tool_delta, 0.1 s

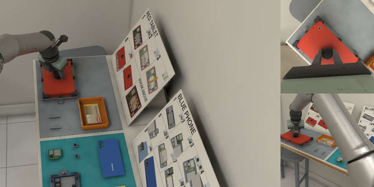R -232 1200 1314, 14 96 26, 88 0 -48, 34. Base. Camera 2106, 7 70 71, 100 -9 0

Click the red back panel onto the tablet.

R500500501500498500466 B500500500
